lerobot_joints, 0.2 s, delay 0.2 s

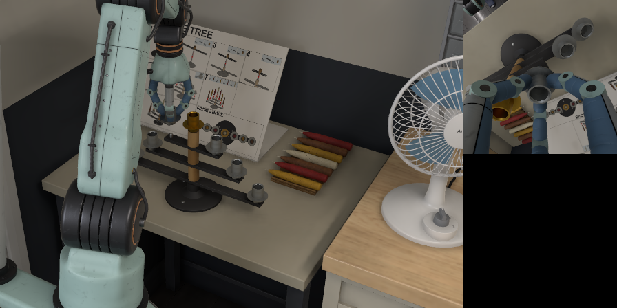R joints -21 12 101 -4 57 -7, 419 163 214, 0 0 -100, 87 50 0, 20, tips 0 -19 146, 17 8 146, -14 8 145. Torso joints 222. Base. Camera -771 -627 1039, 74 39 -55, 48 -88 2
{"j1.pos": -21.3, "j2.pos": 12.1, "j3.pos": 101.4, "j4.pos": -4.1, "j5.pos": 57.3, "j6.pos": -6.7, "grip.pos": 14, "thumb_x.pos": 0.0, "thumb_y.pos": -19.1, "thumb_z.pos": 145.8, "index_x.pos": 16.7, "index_y.pos": 8.3, "index_z.pos": 145.7, "middle_x.pos": -14.2, "middle_y.pos": 8.4, "middle_z.pos": 145.2, "t1.pos": 222.4, "forward.pos": 0.0, "left.pos": 0.0, "turn_left.pos": 0.0}

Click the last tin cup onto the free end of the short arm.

{"j1.pos": -20.7, "j2.pos": 15.2, "j3.pos": 103.7, "j4.pos": -3.6, "j5.pos": 52.2, "j6.pos": -7.2, "grip.pos": 3, "thumb_x.pos": 1.0, "thumb_y.pos": -0.6, "thumb_z.pos": 136.6, "index_x.pos": -3.3, "index_y.pos": -8.7, "index_z.pos": 130.7, "middle_x.pos": 0.7, "middle_y.pos": -1.6, "middle_z.pos": 137.2, "t1.pos": 222.4, "forward.pos": 0.2, "left.pos": 0.1, "turn_left.pos": 0.0}
